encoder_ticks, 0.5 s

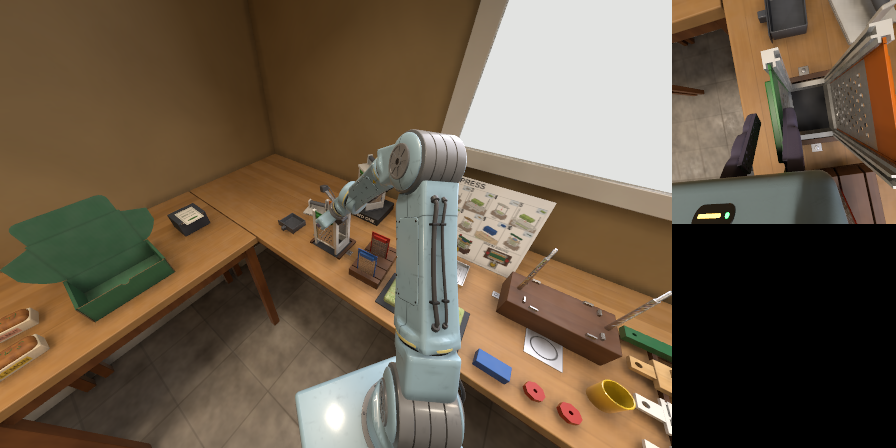R joints 22 35 20 107 50 20 81, 646 5 163, 51 36 -78, 58 -82 0, 27. Torso joints 510. Base. Head -17 41. Camera 21 159 705, 72 -22 -66, -30 -95 0
2296,2444,2273,3266,2619,2279,2971,27,510,0,0,2048,1850,2516

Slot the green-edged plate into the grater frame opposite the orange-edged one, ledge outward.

2281,2338,2195,3295,2509,2403,3021,27,510,0,0,2048,1850,2516
